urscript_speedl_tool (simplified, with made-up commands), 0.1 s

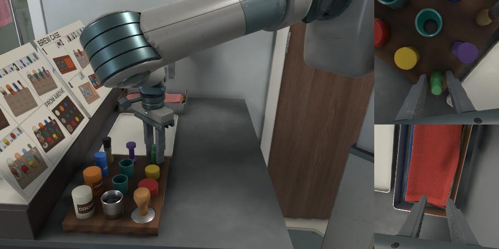R -62 428 1314, 0 100 0, 3 0 100, 39. L -90 516 795, 0 100 0, -69 0 72, 38. Base. Camera 571, 1 46 89, 100 -1 0

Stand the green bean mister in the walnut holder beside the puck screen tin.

right: speedl(in_tool([0.000, 0.000, 0.000, 0.00, 0.00, 0.00]), a=5)
right: rq_move(178)
left: speedl(in_tool([0.006, 0.000, -0.067, 0.00, 0.00, 0.00]), a=5)
left: rq_move(180)
set_base([0.000, 0.000, 0.00])
